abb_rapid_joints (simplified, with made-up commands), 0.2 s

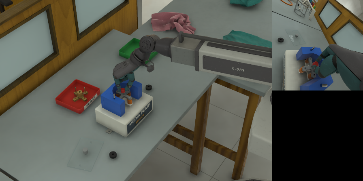R joints -7 84 79 27 -55 -48, 673 159 159, 1 1 -100, 71 70 1, 0, tips 16 37 121, 15 64 122, 7 33 70, -8 29 64, -17 31 56. Torso joints 697. Base. Camera -128 1194 1337, 43 -60 -67, -82 -57 -2
MoveAbsJ [-7.0,84.0,79.4,26.9,-55.4,-47.6], v10, fine, tool0;
g_MoveTo 0.0;
Set_thumb [15.9,36.5,121.2];
Set_index [15.5,64.0,122.5];
Set_middle [7.0,32.7,70.2];
Set_ring [-8.1,28.8,63.8];
Set_little [-17.4,31.3,56.3];
Set_torso [696.7];
Set_base [0.0,0.0,0.0];

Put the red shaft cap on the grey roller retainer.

MoveAbsJ [-6.5,83.0,72.9,29.0,-53.5,-49.7], v150, fine, tool0;
Set_thumb [18.0,50.9,115.8];
Set_index [17.6,48.2,118.5];
Set_middle [7.0,32.8,70.2];
Set_ring [-8.2,28.9,62.5];
Set_little [-16.9,31.3,56.8];
